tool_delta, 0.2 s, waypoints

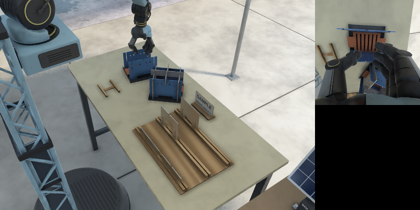R -98 916 1494, -5 99 13, 93 0 36, 35, tips 0 -30 176, 30 28 178, 0 28 178, -30 27 178. Camera 1940, 0 67 74, 100 0 0

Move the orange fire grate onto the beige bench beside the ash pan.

R504499520500500500501t500499500i500499500m500500500r500500500
